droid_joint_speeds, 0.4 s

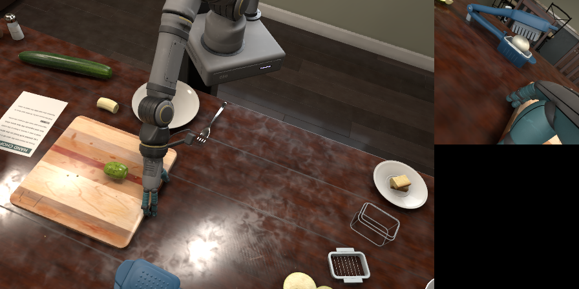R joints 55 48 14 84 18 12 -22, 511 -365 14, 13 12 -98, 78 -63 3, 81, tips 12 -10 103, 18 89 104, 3 90 106. Torso joints 457. Camera 882 -457 780, -50 31 -81, 39 91 11

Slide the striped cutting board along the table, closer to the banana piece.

[0.00, 0.00, 0.00, 0.00, 0.00, 0.00, 0.00, 0.00, 0.003, -0.002, 0.000, 0.000, 0.000, 0.000, 0.003, -0.001, 0.000, 0.000]
